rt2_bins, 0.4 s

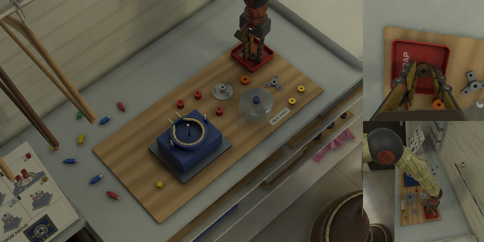R 667 -42 38, -1 0 -100, -100 -1 1, 29. Camera -20 1000 1563, 39 -38 -84, -76 -64 -7

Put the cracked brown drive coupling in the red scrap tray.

0 128 128 128 128 128 128 177
